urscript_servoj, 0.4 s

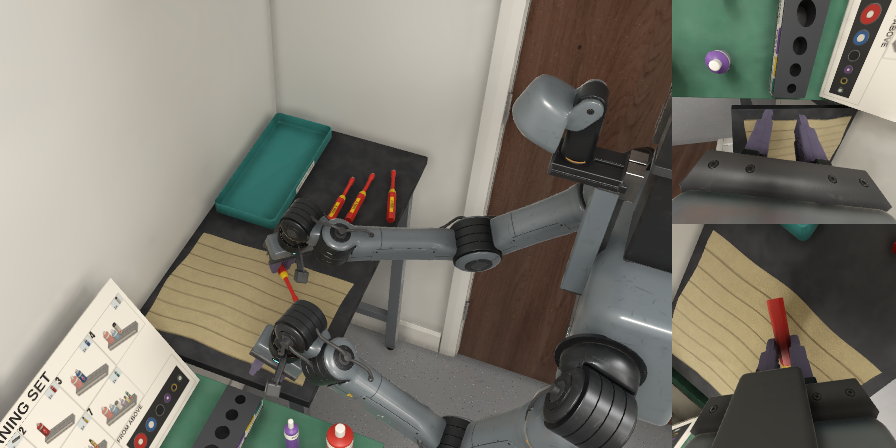R joints 46 -9 -28 58 35 -88 35, 693 -83 905, 34 -12 -93, -66 -74 -14, 19. L joints 25 -5 2 106 -14 -109 -79, 579 214 974, 37 -1 -93, 93 -2 37, 33. Torso joints 410. Base. Camera 156 922 2292, 25 -62 -74, -93 -38 0
servoj([0.8039, -0.1540, -0.4856, 1.0148, 0.6077, -1.5410, 0.6191]) # right
rq_move(202) # right
servoj([0.4292, -0.0863, 0.0308, 1.8469, -0.2462, -1.9048, -1.3837]) # left
rq_move(166) # left
set_torso([0.410])
set_base([0.000, 0.000, 0.0000])

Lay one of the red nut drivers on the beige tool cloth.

servoj([0.8594, -0.2135, -0.7290, 0.9179, 1.0298, -1.7359, 1.1003]) # right
rq_move(255) # right
set_base([0.000, 0.000, -0.0001])
